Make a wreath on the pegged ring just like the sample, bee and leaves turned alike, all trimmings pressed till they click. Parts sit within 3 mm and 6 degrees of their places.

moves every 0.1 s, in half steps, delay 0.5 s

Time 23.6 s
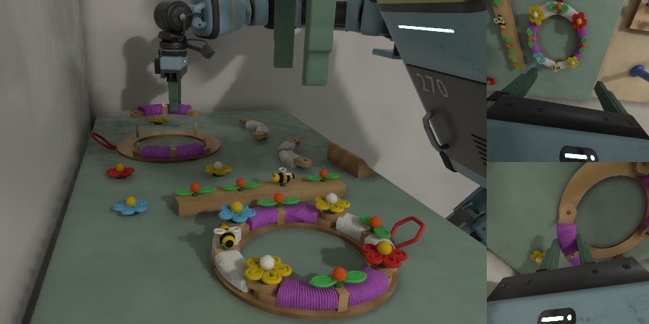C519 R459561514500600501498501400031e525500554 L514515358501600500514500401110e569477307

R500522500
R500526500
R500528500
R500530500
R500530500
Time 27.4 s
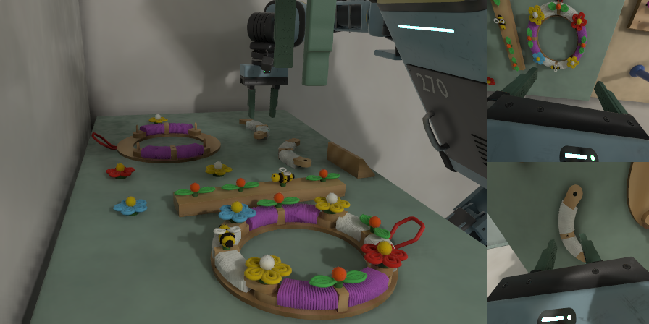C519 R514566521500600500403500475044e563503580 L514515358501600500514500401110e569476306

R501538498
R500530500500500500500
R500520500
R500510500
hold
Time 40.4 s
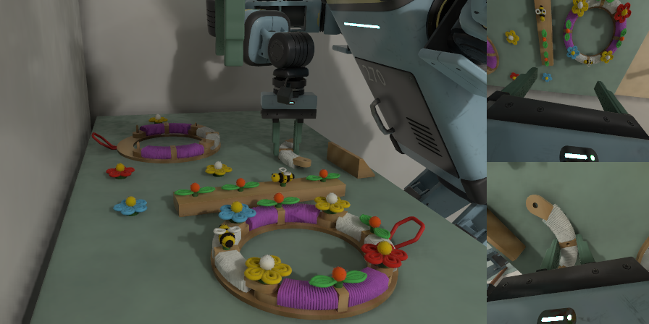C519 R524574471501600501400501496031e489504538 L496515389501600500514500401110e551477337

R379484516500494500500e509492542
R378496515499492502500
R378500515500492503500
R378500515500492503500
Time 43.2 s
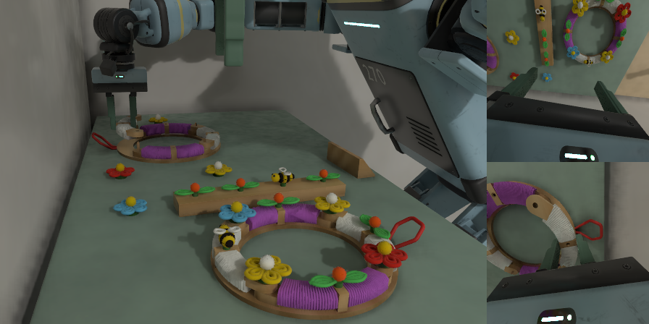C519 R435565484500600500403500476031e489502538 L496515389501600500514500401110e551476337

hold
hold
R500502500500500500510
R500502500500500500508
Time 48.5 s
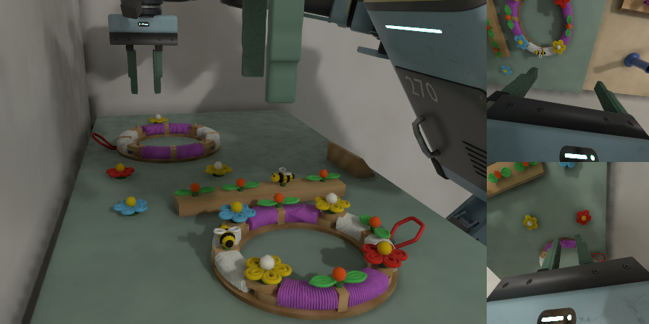C519 R460537443499600500403500475028e500488506 L505515339500600500514500401110e563479292

R534572503e499534504
R517562501e499532502
R507540501498500499500e500518503
R502522501
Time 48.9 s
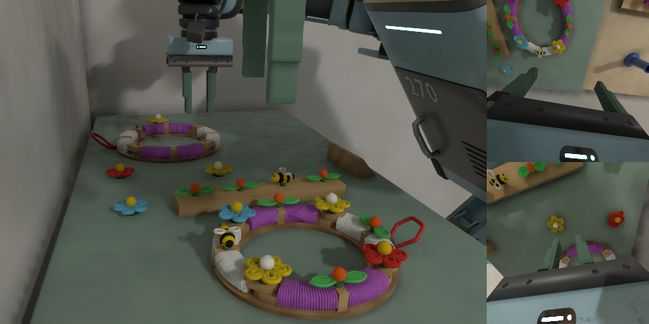C519 R483548444499600500403499474028e503491518 L505515339500600500514500401110e563479292

R500510500
R498504499
hold
hold
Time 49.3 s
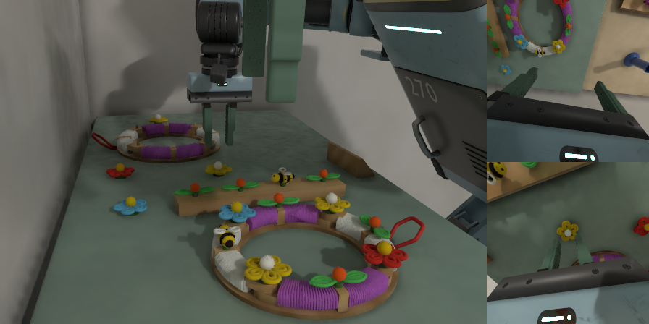C519 R490563445500600500404500473028e503498520 L505515339500600500514500401110e563479292

hold
R499518502500498500500
R497536503
R497540503
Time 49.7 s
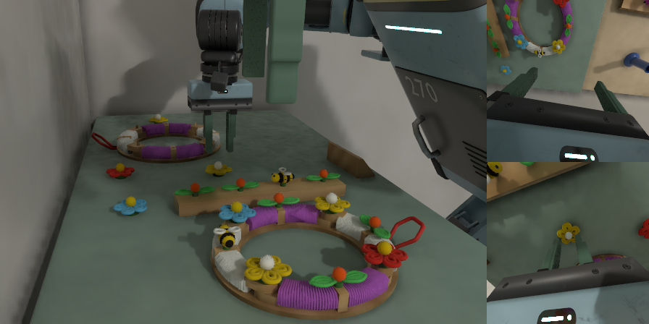C519 R490565445500600500404500473028e503500520 L505515339500600500514500401110e563479292

R497532500
R500520500
hold
R500502500
R500500500500500500483
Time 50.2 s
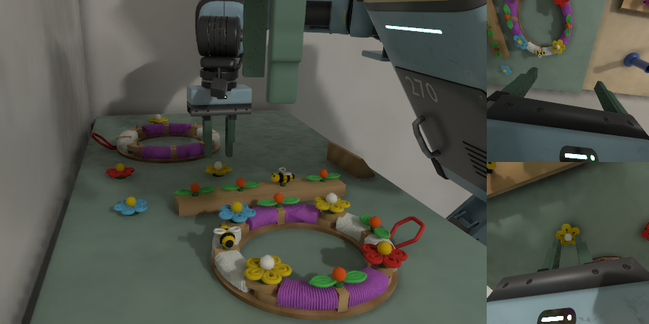C519 R490568445500600500404500473028e503502520 L505515339500600500514500401110e563479292

R500500500
hold
hold
hold
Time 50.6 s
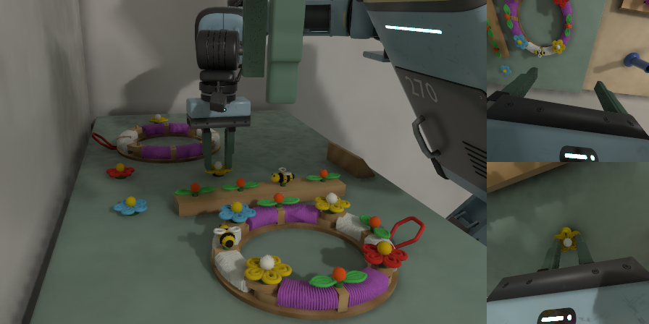C519 R489573445500600500404500473028e503504520 L505515339500600500514500401110e563479292

R500500500500500500496
hold
hold
R499480502
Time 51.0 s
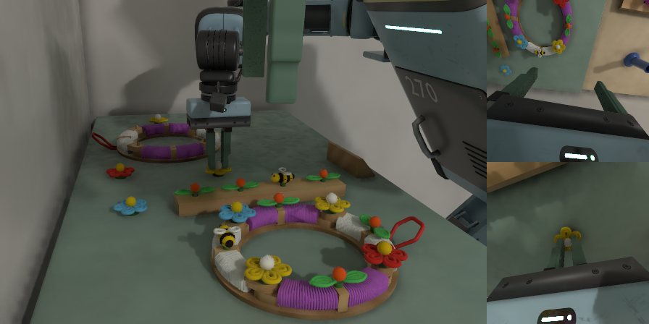C519 R489573445500600500404500473014e503504520 L505515339500600500514500401110e563479292

R495458503500502500500
R478440510500510500496
R458434522500518500509
R429444537500530500490
R408464548500540500500e507480514
R394482555500546500500e503486505
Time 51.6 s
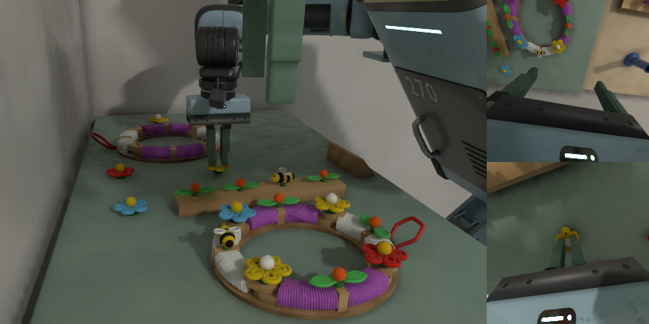C519 R489570445500600500404500473012e503504520 L505515339500600500514500401110e563479292

R394494555500546500500
R429500537500530500500
R473504514502512501503
hold
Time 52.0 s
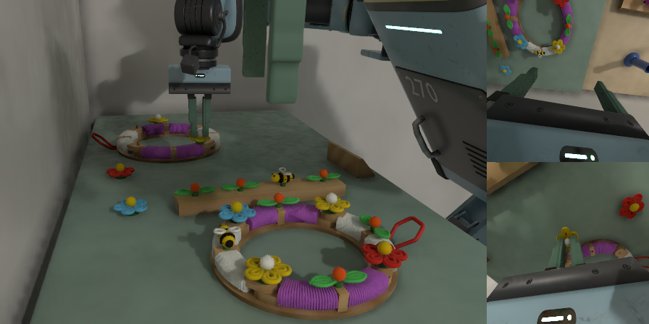C519 R478558451500600500401500490010e504498523 L505515339500600500514500401110e563479292

hold
hold
hold
hold
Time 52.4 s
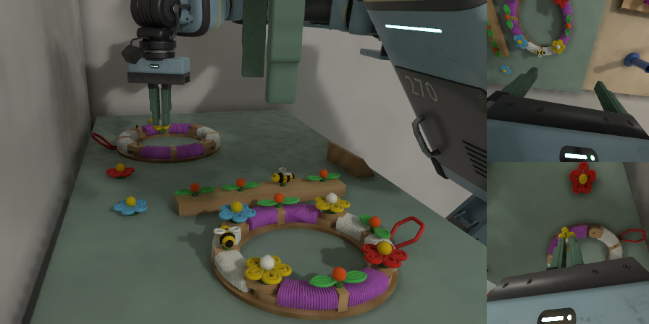C519 R460556461501600499401501517009e505497524 L505515339500600500514500401110e563479292

hold
hold
hold
hold
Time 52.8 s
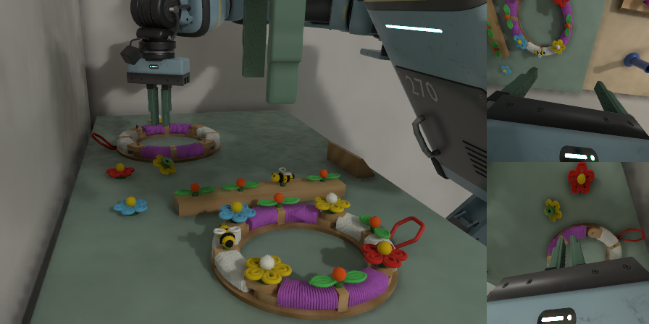C519 R460557461500600500401500517011e504497523 L505515339500600500514500401110e563479292

hold
hold
hold
hold
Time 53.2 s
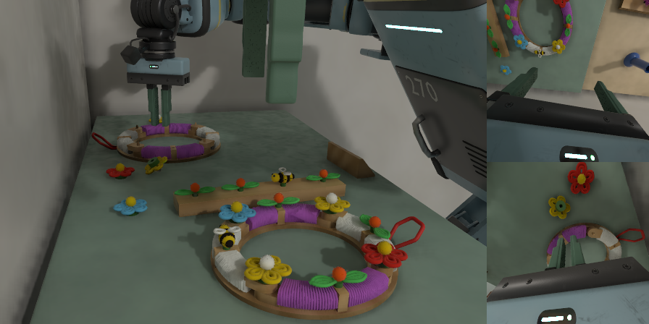C519 R460557461500600500401500517011e504497523 L505515339500600500514500401110e563479292

hold
B501498500
B503491500
B505483500
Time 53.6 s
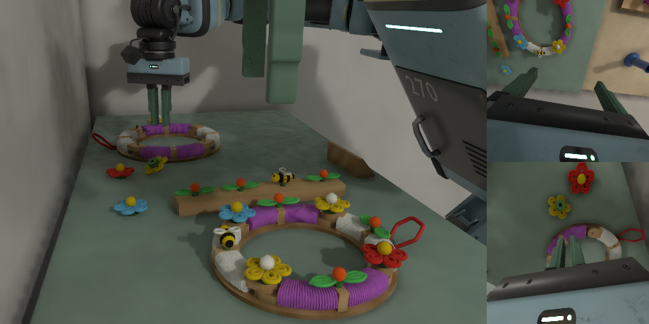C519 R460557461500600500401500517011e504497523 L505515339500600500514500401110e563479292

B508476500
B509473500
B508474500
B506480500
R501498498 B504489500
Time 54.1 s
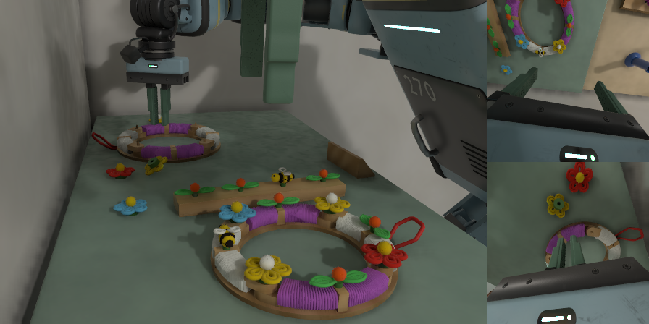C519 R459556462500600500401500517011e504497525 L504515340500600501514501401110e563479293

hold
hold
hold
hold
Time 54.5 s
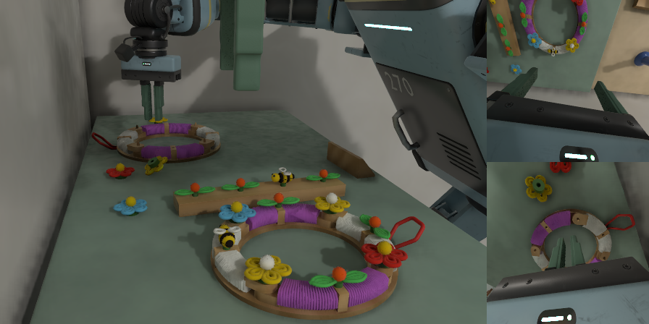C519 R453557474500600500401500517011e499497535 L498515352500600500514500401110e558479303

hold
hold
hold
R510490513500502500500 L492500519500498500460
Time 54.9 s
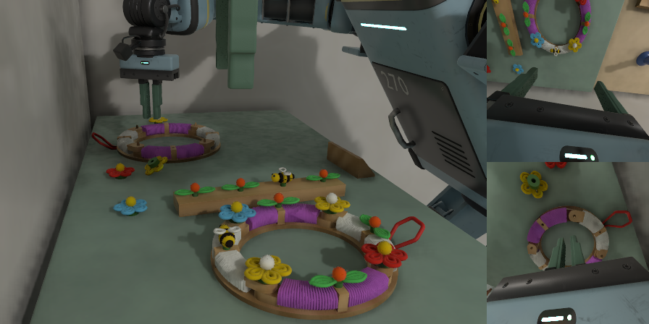C519 R453556475500600500401500517011e497497538 L498515353500600500514500401110e556479306

R521480528500504500500 L482500540500496500460
R526474537500506500500 L471500562500492500460
R529472543500506500500 L464500580500490500471
R530468546500508500500 L457498595500490500500e430472559
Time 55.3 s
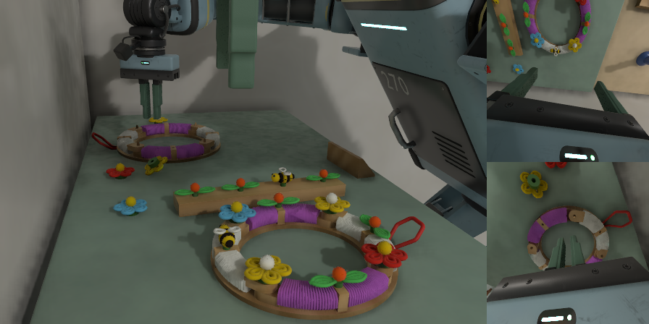C519 R453557475500600500401500517011e497497537 L498515353500600500514500401110e556479306

R533466548500508500500 L451498605500488500500e427468572
R536464551500508500500 L450500609500486500500e427470580
R537462552500508500500 L451502608502486501500
R537462552500508500500 L451504608500488503500
